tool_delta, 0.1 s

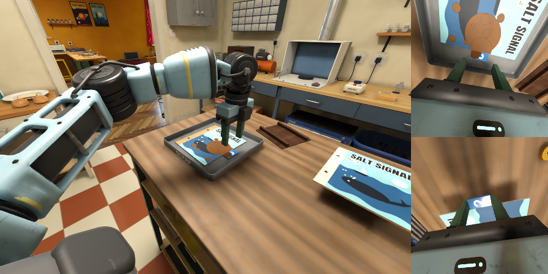R 462 293 216, 0 100 0, -75 0 -66, 49. L 85 282 447, 0 100 1, 75 0 66, 57. Base. Head 40 32. Camera 354, 0 53 85, 100 0 0

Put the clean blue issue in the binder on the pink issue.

R501499489500500500490 L500500500 B500500500
